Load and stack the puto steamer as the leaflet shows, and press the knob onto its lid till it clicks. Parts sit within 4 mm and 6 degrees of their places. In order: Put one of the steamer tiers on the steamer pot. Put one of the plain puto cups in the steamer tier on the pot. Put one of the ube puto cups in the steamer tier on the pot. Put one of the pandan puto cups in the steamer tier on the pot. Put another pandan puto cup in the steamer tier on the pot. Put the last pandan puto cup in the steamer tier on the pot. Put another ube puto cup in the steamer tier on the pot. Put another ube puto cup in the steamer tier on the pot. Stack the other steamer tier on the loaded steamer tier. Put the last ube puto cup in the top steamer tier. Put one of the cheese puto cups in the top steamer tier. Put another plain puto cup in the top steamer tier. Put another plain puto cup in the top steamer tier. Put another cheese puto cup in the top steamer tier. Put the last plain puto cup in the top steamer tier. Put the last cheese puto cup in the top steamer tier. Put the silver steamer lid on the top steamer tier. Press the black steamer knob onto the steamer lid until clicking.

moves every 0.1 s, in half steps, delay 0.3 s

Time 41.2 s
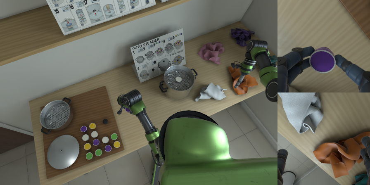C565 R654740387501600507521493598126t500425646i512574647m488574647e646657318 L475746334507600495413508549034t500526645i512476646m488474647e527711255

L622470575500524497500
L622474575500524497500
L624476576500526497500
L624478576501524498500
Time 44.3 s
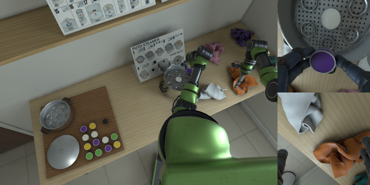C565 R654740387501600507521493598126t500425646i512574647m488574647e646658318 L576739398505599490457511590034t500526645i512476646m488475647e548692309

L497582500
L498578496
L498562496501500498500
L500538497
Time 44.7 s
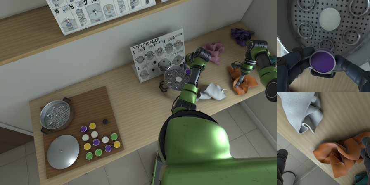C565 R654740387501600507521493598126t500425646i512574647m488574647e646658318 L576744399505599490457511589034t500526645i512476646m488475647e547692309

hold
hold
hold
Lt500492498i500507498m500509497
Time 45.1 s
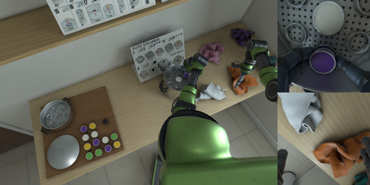C565 R654740387501600507521493598126t500425646i512574647m488574647e646658318 L576755399505599490457511590034t500526645i512476646m488475647e547692308

hold
Lt500496499i500503499m500504499
Lt500501500i500499500m500500501
Lt500502500i500498500m500498500
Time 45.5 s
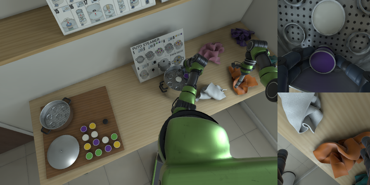C565 R654740387501600507521493598126t500425646i512574647m488574647e646658318 L576756399505599490457511590034t500526645i512476646m488475646e547692308

Lt500503500i500497500m500497500
Lt500504500i500496500m500496500
Lm500497500
Li500497500
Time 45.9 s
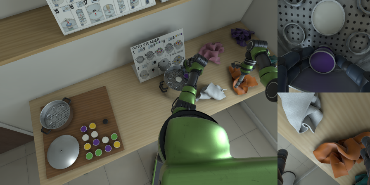C565 R654740387501600507521493598126t500425646i512574647m488574647e645658318 L576756399505599490457511590037t500528645i512474646m488473647e547692308

Li500498500
L500486497
L500466497
L494440492
L484414484500498500500
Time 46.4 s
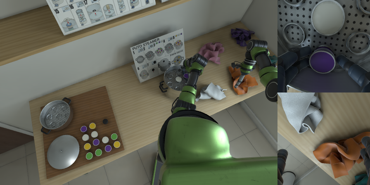C565 R654740387501600507521493598126t500425646i512574647m488574647e645658318 L576756399505599490457511590044t500531645i512470647m488469647e547692308

L461410468500496500500
L434424445500492500500
L408452424499488502500
L392474411499484502500
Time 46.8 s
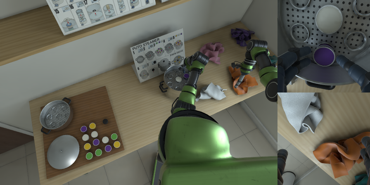C565 R654740387501600507521493598126t500425646i512574647m488574647e645658318 L575749398505599490457511590045t500531645i512470647m488469647e547693307

L385488407499480502500
L383496406499478502500
L383500403499476502500
L383502403499476502500
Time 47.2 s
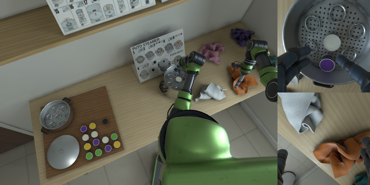C565 R654740387501600507521493598126t500425646i512574647m488574647e646658318 L563739389505599491452510587045t500531645i512470647m488469647e540700298

L383506403499474502500
L384508404499472502500
L384512404499472502500
L386514406499470502500
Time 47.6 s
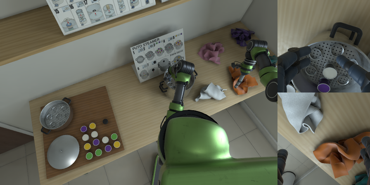C565 R654740387501600507521493598126t500425646i512574647m488574647e646658318 L545739374506599492441510580045t500531645i512470647m488469647e532707283

L386518406499470502500
L388522407499470502500
L388524407499470502500
L388526407502470501500
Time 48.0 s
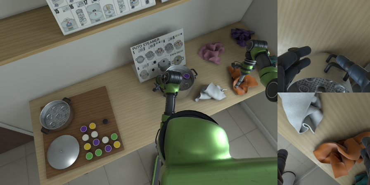C565 R654740387501600507521493598126t500425646i512574647m488574647e646657318 L526740359507599493430510570045t500531645i512470647m488469647e527710268

L388526407502470501500
L388526407500470503500
L388526407500470503500
L388528407500470503500
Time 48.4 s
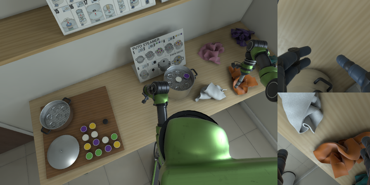C565 R654740387501600507521493598126t500425646i512574647m488574647e646657318 L508744344509599494419511558045t500531645i512470647m488469647e526711255

L388528407500470503500
L388528407500472503500
L386528406499474504500
L386528406500476503500
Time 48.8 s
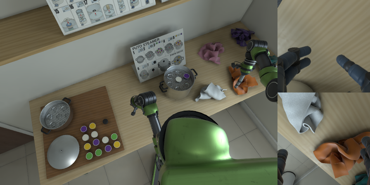C565 R654740387501600507521493598126t500425646i512574647m488574647e646657318 L490749330509599496410510543045t500531645i512470647m488469647e530710245

L386530406499476502500
L388534407499478502500
L392538411499480502500
L397546417499482504500
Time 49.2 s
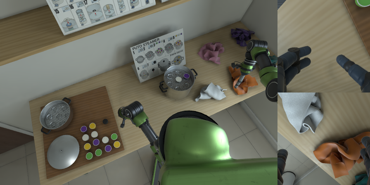C565 R654740386501600507521493598126t500425646i512574647m488574647e646657318 L472753315509600498405509529045t500531645i512470647m488469647e536709244

L412550430499486504500
L435554446
L458544466499496502500
L478528482
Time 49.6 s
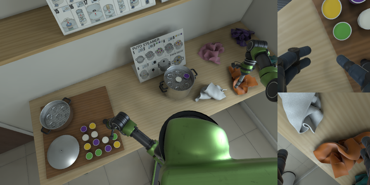C565 R654740387501600507521493598126t500425646i512574647m488574647e646657318 L455759301510600499402510518045t500531645i512470647m488469647e537709249

hold
hold
hold
hold
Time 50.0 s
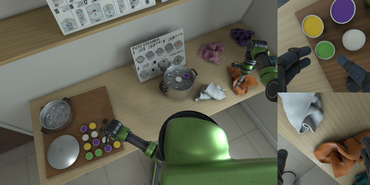C565 R654740387501600507521493598126t500425646i512574647m488574647e646657318 L447767295509600499401509514045t500531645i512470647m488469647e535710252

hold
hold
L501500498
hold
L503500497
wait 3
L501518498
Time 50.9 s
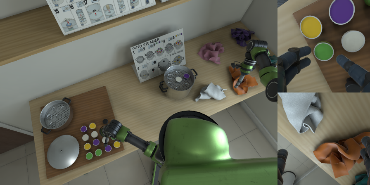C565 R654740387501600507521493598126t500425646i512574647m488574647e646657318 L447767294509600498401509514045t500531645i512470647m488469647e535710252

L501538498
L501550498
L500548497502500501500
L500534497
hold
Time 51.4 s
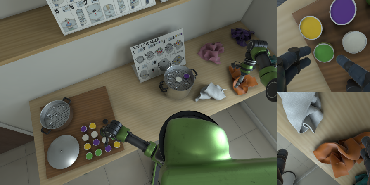C565 R654740386501600507521493598126t500425646i512574647m488574647e646657318 L447770294509600499401509514045t500531645i512470647m488469647e535710252

hold
hold
hold
Lt500496501i500505500m500505500
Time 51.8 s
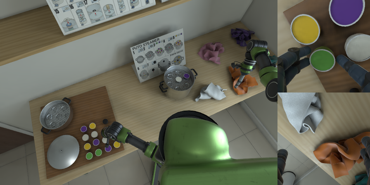C565 R654740387501600507521493598126t500425646i512574647m488574647e646657318 L447776294508600499401509514045t500531645i512470647m488469647e535710252

hold
Lt500496500i500505500m500506500
Li500502500m500502500
Lt500493498i500504499m500505499
Lt500488497i500508498m500509498
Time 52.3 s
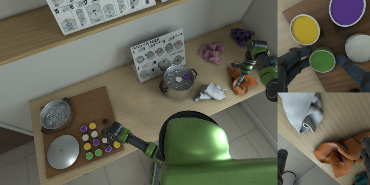C565 R654740387501600507521493598126t500425646i512574647m488574647e646657318 L447776294508600499401508514039t500529646i512473647m488472647e535710252

Lt500487496i500510497m500510497
Lt500487496i500511497m500512496
L501486498t500488497m500512497
L501466498t500489497i500510498m500511497
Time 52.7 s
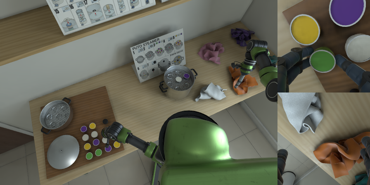C565 R654740387501600507521493598126t500425646i512574647m488574647e646657318 L447776294508600499401508514035t500526645i512474646m488474647e535710252

L507438504500502500500
L517412514500506500500
L537402531500510500500
L560404553498516499500
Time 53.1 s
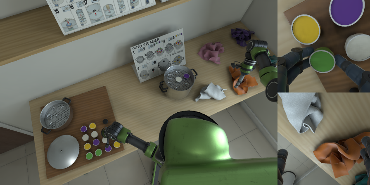C565 R654740387501600507521493598126t500425646i512574647m488574647e646657318 L447775294508600499401508514034t500526645i512475646m488474647e535710252

L582420570500522497500t500490497
L596436585500526497500
L604450591500528497500i500509498
L607460594500530497500m500510498
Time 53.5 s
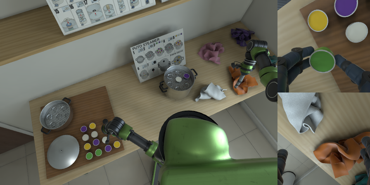C565 R654740386501600507521493598126t500425646i512574647m488574647e646657318 L451761298508600498402508519034t500526645i512475646m488474647e537710250

L608464595501532498500
L610466596501534498500
L609468598500536497500
L610468599500536497500
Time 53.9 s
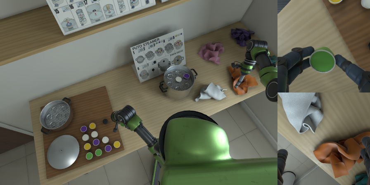C565 R654740387501600507521493598126t500425646i512574647m488574647e646657318 L467752313508600496406509533034t500526645i512475646m488474647e536709246

L610468599500536497500t500491498i500508498
L610468599501538496500m500509497
L611468597501538496500
L610468596500538497500
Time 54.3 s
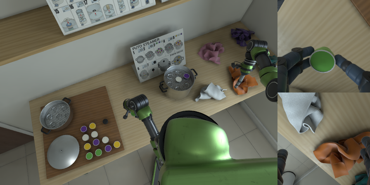C565 R654740386501600507521493598126t500425646i512574647m488574647e646657318 L484746328507600494414509550034t500526645i512475646m488474647e531710246

L611468597500538497500
L611470597500536497500
L611474597500534497500
L611478597501534498500
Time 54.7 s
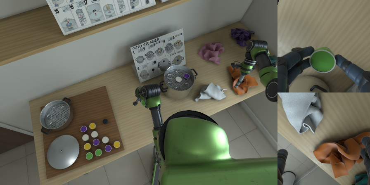C565 R654740387501600507521493598126t500425646i512574647m488574647e646657318 L501742344507599493426510566034t500526645i512475646m488475646e526711255

L613484599501532498500
L613488599501530498500
L610494596500526497500
L605498592500524497500
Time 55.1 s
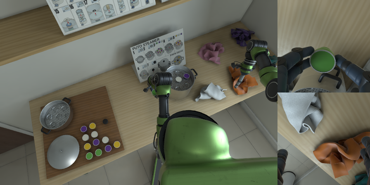C565 R654740387501600507521493598126t500425646i512574647m488574647e646657318 L518738360506599491440511579034t500526645i512475646m488475646e526710269

L593506582501520498500
L574514564501514498500
L551516542501510498500
L527512520
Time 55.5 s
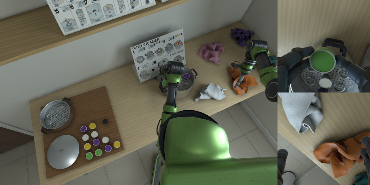C565 R654740387501600507521493598126t500425646i512574647m488574647e646658318 L536737376505599489453512588034t500526645i512475646m488475646e530706284

hold
hold
hold
L497518500503500500500
